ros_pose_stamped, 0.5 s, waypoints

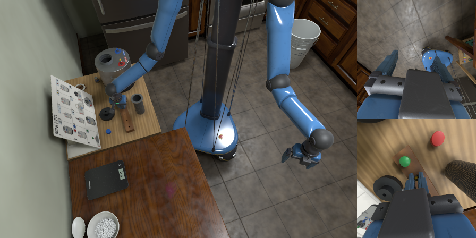R 345 -512 44, -18 -5 -98, -29 96 0, 13. L 526 472 273, 0 0 -100, 0 -100 0, 94. Base. Camera 1033 118 1250, -50 -18 -85, -30 95 -3
right_pose: {position: {x: 0.3448, y: -0.5123, z: 0.0436}, orientation: {x: 0.145, y: -0.985, z: 0.013, w: 0.094}}
right_gripper: {position: 0.0127}
left_pose: {position: {x: 0.5257, y: 0.4720, z: 0.2732}, orientation: {x: -1.000, y: 0.000, z: 0.000, w: 0.000}}
left_gripper: {position: 0.0940}
base: {forward: 0.0000, left: 0.0000, turn_left: 0.000}

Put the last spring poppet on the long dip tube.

right_pose: {position: {x: 0.3448, y: -0.5121, z: 0.0604}, orientation: {x: 0.145, y: -0.985, z: 0.013, w: 0.093}}
right_gripper: {position: 0.0004}
left_pose: {position: {x: 0.5255, y: 0.4720, z: 0.2733}, orientation: {x: -1.000, y: 0.000, z: 0.000, w: 0.000}}
base: {forward: -0.0001, left: 0.0001, turn_left: 0.000}
